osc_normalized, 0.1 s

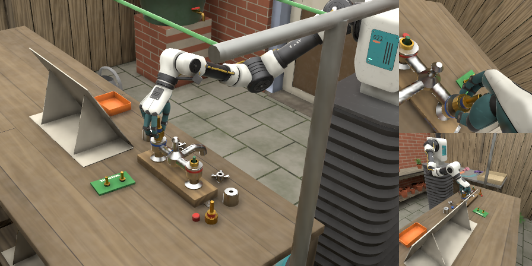R 568 -440 131, 0 0 -100, 98 20 0, 28, tips 15 25 124, 24 68 125, 6 68 125, -10 43 56, -22 42 51. Base. Camera 1471 617 949, -62 -60 -51, -71 71 2

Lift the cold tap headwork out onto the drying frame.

[0.000, -0.001, 0.015, 0.000, 0.000, 0.000, 0.72, 0.000, 0.000, 0.000, 0.000, 0.000, 0.000, 0.000, 0.000, 0.000, 0.000, 0.000, 0.000, 0.000, 0.000, 0.000, 0.000, 0.000, 0.000]
